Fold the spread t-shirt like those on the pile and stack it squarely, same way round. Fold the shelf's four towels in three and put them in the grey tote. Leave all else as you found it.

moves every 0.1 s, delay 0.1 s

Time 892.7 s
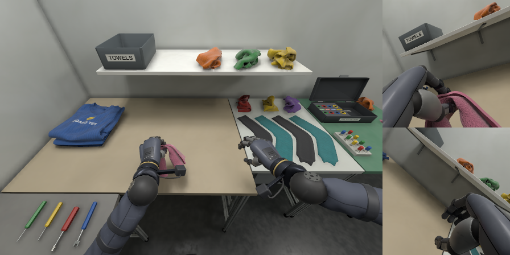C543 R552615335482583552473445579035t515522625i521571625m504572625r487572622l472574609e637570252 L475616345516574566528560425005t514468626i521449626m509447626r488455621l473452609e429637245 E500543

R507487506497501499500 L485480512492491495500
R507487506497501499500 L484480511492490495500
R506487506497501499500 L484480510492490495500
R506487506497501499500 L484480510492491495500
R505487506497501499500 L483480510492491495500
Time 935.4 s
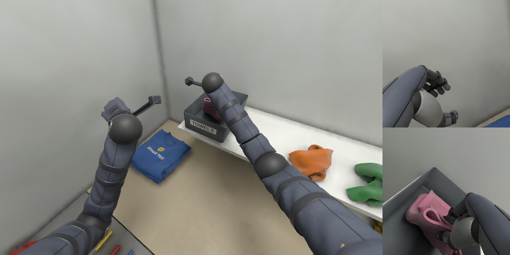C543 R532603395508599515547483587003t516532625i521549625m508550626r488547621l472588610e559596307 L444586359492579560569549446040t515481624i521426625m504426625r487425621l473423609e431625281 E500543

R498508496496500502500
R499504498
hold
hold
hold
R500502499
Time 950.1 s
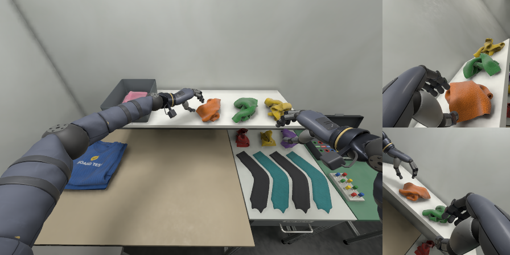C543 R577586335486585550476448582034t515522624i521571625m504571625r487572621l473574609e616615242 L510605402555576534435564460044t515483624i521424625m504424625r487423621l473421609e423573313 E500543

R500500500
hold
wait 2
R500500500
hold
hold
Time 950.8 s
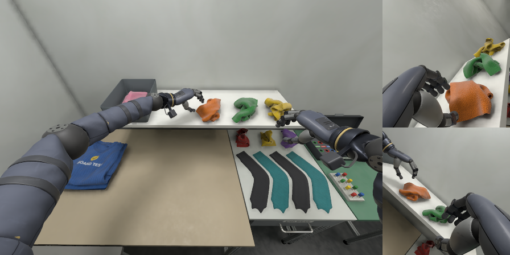C543 R577586335485585550476448582034t515522624i521571625m504571625r487572621l473574609e616615242 L510605402555576534435564460044t515483624i521424625m504424625r487423621l473421609e423573313 E500543

hold
L500502501500500499500t500508500i500492500m500492500r500492500l500492500
L500506501t500509500i500491500m500491500r500491500l500493500
L501511502501500498500
L502513503502500497500l500497500
L503515504502500497500l500498500
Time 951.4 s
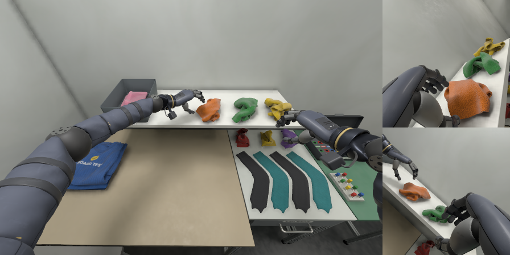C543 R577586335485585550476448582034t515522624i521571625m504571625r487572621l473574609e616615242 L511608402556575535436566460060t515490624i521416625m504416625r487415621l472414609e424576313 E500543

L505515505502500497500
L507515506502500497500
L509513506
L510508507
L511503507
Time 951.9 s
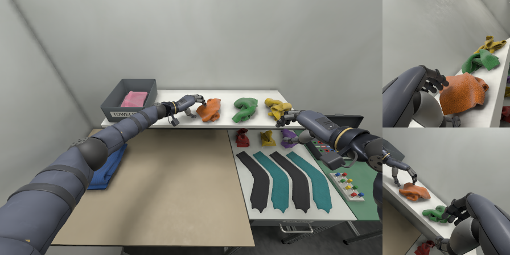C543 R577586335485585550476448582034t515522624i521571625m504571625r487572621l473574609e616615242 L514616405560571537439570463062t515492624i521415625m504415625r487414621l472412609e433585312 E500543

L509501505
L506501503
L503501502
Lt501502501
hold
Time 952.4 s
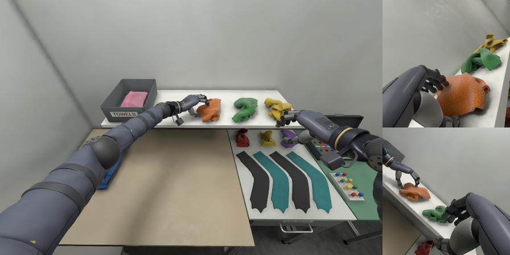C543 R577586335485585550476448582034t515522624i521571625m504571625r487572621l473574609e616615242 L518616408560571537439570463061t515490624i521415625m504415625r487414621l472412609e440584313 E500543

R500500501
Lt500497500i500504500m500504500r500505500l500504500
Li500505500m500505500l500505500
Li500505500r500505500
Lt500497500i500505500m500505500r500505500l500504500
L499499500t500496500i500505500m500505500r500505500l500504500
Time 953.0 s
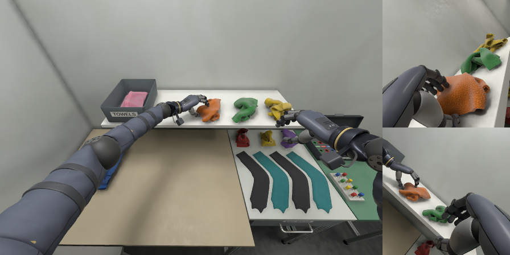C543 R577586335485585550476448582034t515522624i521571625m504571625r487572621l473574609e616615242 L518617408559571537439570463053t515488625i521419625m504419625r487419621l472417609e441584313 E500543

Li500505500m500505500r500505500l500504500
Lt500496500i500505500m500505500r500505500l500504500
Lt500496500i500505500m500505500r500505500l500504500
Lt500495500i500505500m500505500r500505500l500504500
L500500500t500495500i500505500m500505500r500505500l500504500
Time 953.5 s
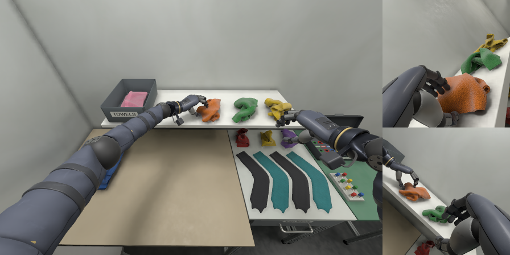C543 R577586335485585550476448582034t515522624i521571625m504571625r487572621l473574609e616615242 L518616408560571537439570463041t515483625i521426625m504426625r487426621l472423609e441584313 E500543

Lt500495500i500505500m500505500r500504500l500505500
Lt500495500i500505500m500505500r500505500
Lt500495500i500506500m500505500r500504500l500505500
Lt500494500i500506500m500505500r500504500l500505500
Lt500494500i500506500m500505500r500505500l500505500
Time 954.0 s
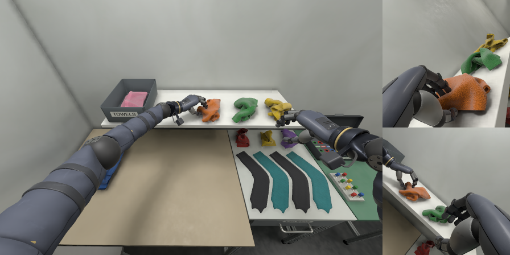C543 R577586335485585550476448582034t515522624i521571625m504571625r487572621l473574609e616615242 L518616408560571537439570463027t515476625i521433626m504434625r487434621l472429609e441584313 E500543

Lt500494500i500506500m500505500l500505500
Lt500494500i500506500m500505500r500505500l500506500
Lt500494500i500507500m500506500r500505500l500506500
Lt500493499i500507499m500506499l500506500
Lt500492499i500508499m500506499r500505500l500506500
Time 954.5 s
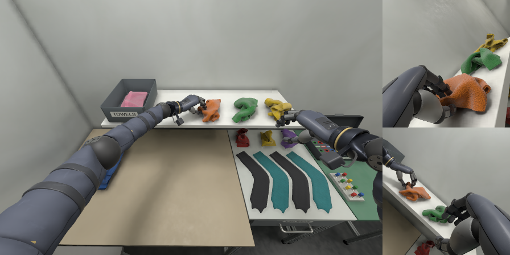C543 R577586335485585550476448582034t515522624i521571625m504571625r487572621l473574609e616615242 L518616408560571537439570463015t515470625i521440626m504440626r487439621l472437609e441584313 E500543

Lt500491499i500508499m500506499r500505500l500506500
Lt500496499i500508499m500506500r500505500l500506500
Li500503499m500506500r500505500l500506500
Li500502498m501507499r500505500l500506500
Lt500491498i500505498m501502498r500506500
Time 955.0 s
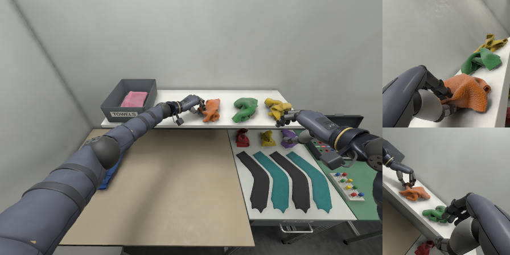C543 R577586335485585550476448582034t515522624i521571625m504571625r487572621l473574609e616615242 L518616408560571537439570463009t515470626i521446627m503447627r487447622l472447610e441584313 E500543

Lt501477494i499511496m501504497
Lt503465487i498517493m500507496
Lt505457480i497521490m500511494
Li497522490
Lt504459480
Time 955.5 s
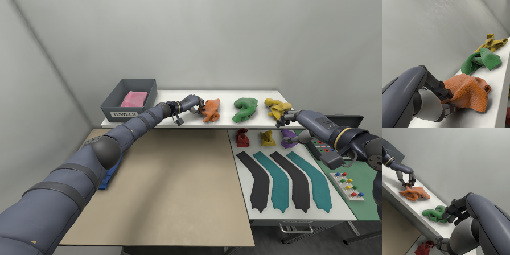C543 R577586335485585550476448582034t515522624i521571625m504571625r487572621l473574609e616615242 L518616408560571537439570463004t516468626i522449626m504448626r487453622l472451610e441584313 E500543

L499500499i496523489m503510495
hold
L499500499
L500500498
hold
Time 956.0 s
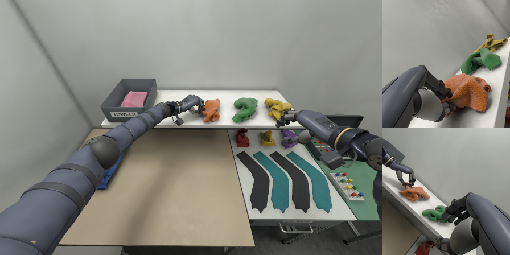C543 R577586335485585550476448582034t515522624i521571625m504571625r487572621l473574609e616615242 L517616407560571537439570463003t516466625i522448626m504449625r487453622l472451610e440584313 E500543

L499500498
hold
hold
hold
hold
hold
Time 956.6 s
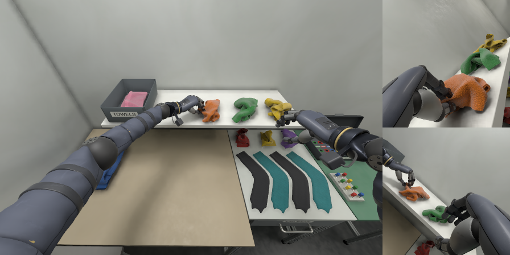C543 R577586335485585550476448582034t515522624i521571625m504571625r487572621l473574609e616615242 L517617407560571537439570463003t516466625i522448626m505449625r487453622l472451610e438585313 E500543

hold
L499495500
L499489500500498500500
L497481499499497501500
L497474497498496502500
L495468496498495503500
L494466494499495503500
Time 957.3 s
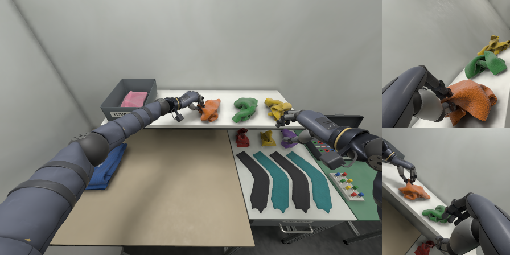C543 R577586335485585550476448582034t515522624i521571625m504571625r487572621l473574609e616615242 L516611406558572538440569460003t516466625i522448626m505449625r487453622l472451610e432580314 E500543

L493465493499495502500
L494466492499494501500
L493465490499494501500
L492465488499494501500
L491465486499494500500
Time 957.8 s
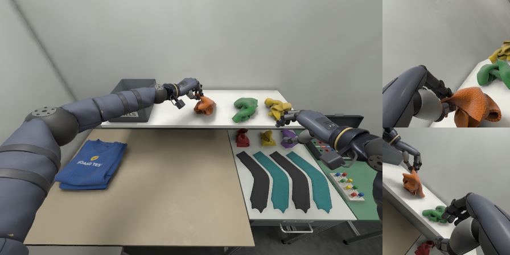C543 R577586335485585550476448582034t515522624i521571625m504571625r487572621l473574609e616615242 L513591402550575542442566452003t516466625i522448626m505449625r487453622l472451610e420558314 E500543

L491466484499494500500
L490468483500494501500
L490471482500494501500
L489476481499494501500
L489480480499494500500
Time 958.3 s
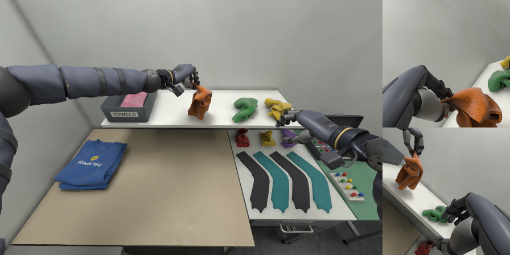C543 R577586335485585550476448582034t515522624i521571625m504571625r487572621l473574609e616615242 L508575395545576547447565445003t515466625i522448626m505448625r487453622l472451610e414533308 E500543

L487482478500493500500
L486483477500493500500
L485484475500493501500e495467477
L484486472500493501500e494469476
L482487471500493500500e487479476
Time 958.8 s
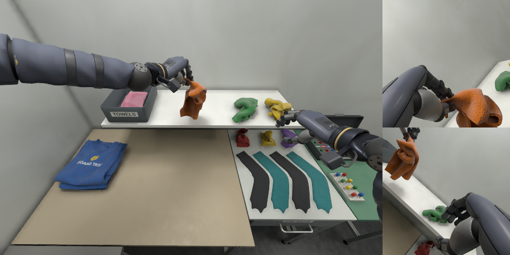C543 R577586335485585550476448582034t515522624i521571625m504571625r487572621l473574609e616615242 L500565384539576552455565439003t515466625i522448626m505448625r487453622l472451610e410515298 E500543

L481490470499493500500e481489478
L482493471499493500500e478497481
L484494474500494500500e479503485
L488497481500496500500e483505489
L492499488500497501500e489503493
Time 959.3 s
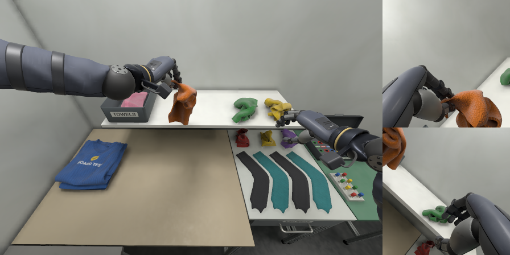C543 R577586335485585550476448582034t515522624i521571625m504571625r487572621l473574609e616615242 L490559369531576556463565433002t515466625i522448626m505448626r487453622l472451610e400510287 E500543

L497499494
hold
hold
hold
hold
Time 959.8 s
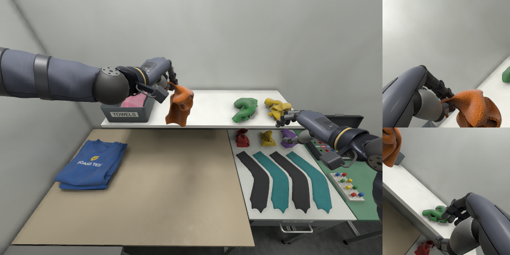C543 R577586335485585550476448582034t515522624i521571625m504571625r487572621l473574609e616615242 L487559364529576558465564432002t514466625i522448626m505448626r487453622l472451610e397511285 E500543

hold
hold
hold
hold
hold
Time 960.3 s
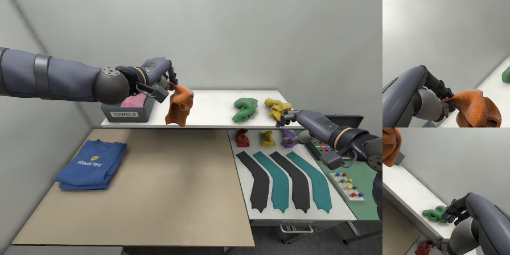C543 R577586335485585550476448582034t515522624i521571625m504571625r487572621l473574609e616615242 L487559364529576558465564432002t514466625i522448626m505448626r487453622l472451610e397511285 E500543

hold
hold
hold
hold
hold
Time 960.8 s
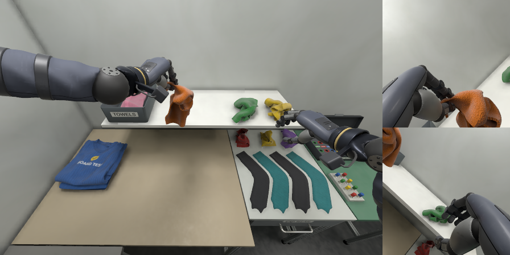C543 R577586335485585550476448582034t515522624i521571625m504571625r487572621l473574609e616615242 L487559364529576558465564432002t514466625i522448626m505448626r487453622l472451610e397511285 E500543

B494500500
B482500500
B467500500
B454500500
B446500500
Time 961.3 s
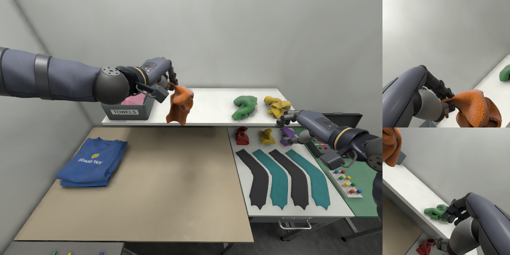C544 R577587334485586549476449582034t515522624i521571625m504571625r487572621l473574609e616614238 L487560363529577557465564431002t514466625i522448626m505448626r487453622l472451610e397511282 E500543

B444500499
B448500499
B458500499
B472500500
B488500500
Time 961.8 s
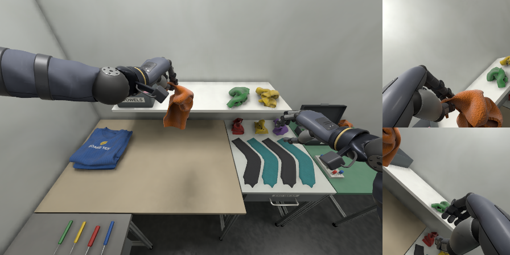C543 R577586335485585551476447582034t515522624i521571625m504571625r487572621l473574609e616615242 L487558364529576558465565432002t514466625i522448626m505448626r487453622l472451610e397511285 E500543

hold
hold
hold
hold
hold
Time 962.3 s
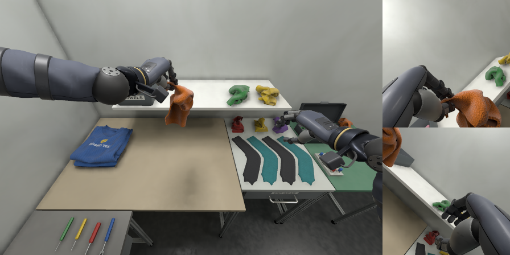C543 R577586335485585550476448582034t515522624i521571625m504571625r487572621l473574609e616615241 L487559364529577557465564432002t514466625i522448626m505448626r487453622l472451610e397511284 E500543

hold
hold
hold
hold
hold
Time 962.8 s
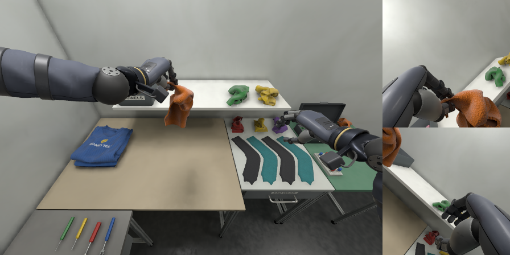C543 R577586335485585550476448582034t515522624i521571625m504571625r487572621l473574609e616615242 L487559364529576558465564432002t514466625i522448626m505448626r487453622l472451610e397511285 E500543

hold
R500502498 L500501498
R500507499e500507500 L500507499e500507500
R500513501e501513501 L500513501e500514499
R500518501e501518502 L500518501e500519499
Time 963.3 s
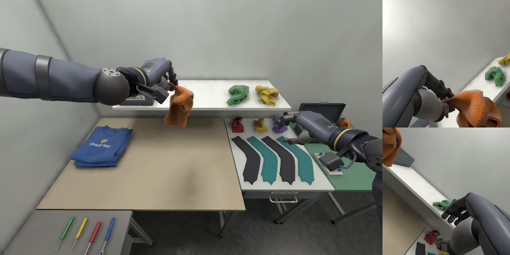C543 R577587335486585550476448582034t515522624i521571625m504571625r487572621l473574609e616615241 L487559364529576558465565432002t514466625i522448626m505448626r487453622l472451610e397511285 E500543

R500522501e499521500 L500522501e500521500
R500526500e497524497 L500526500e499525502
R500525499e498523497 L500525499e499524502
R500522499e499522499 L500522499e500522500
R500522500e500522500 L500522499e500522500
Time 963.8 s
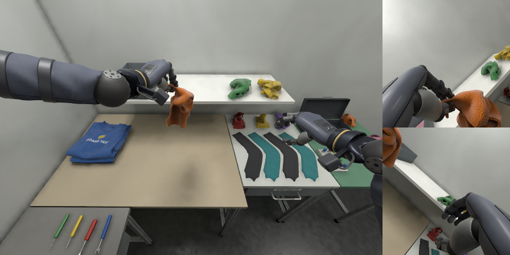C543 R577588335485585550476448582034t515522624i521571625m504571625r487572621l473574609e615617240 L487560364529577558465564432002t514466625i522448626m505448626r487453622l472451610e397514286 E500543

R500522500e500522500 L500522500e500522500
R500522500e500521500 L500521500e500521500
R500519500e501520501 L500519500e500520499
R500520500e500520501 L500520500e500520499
R500521499e500521500 L499520500e500521500
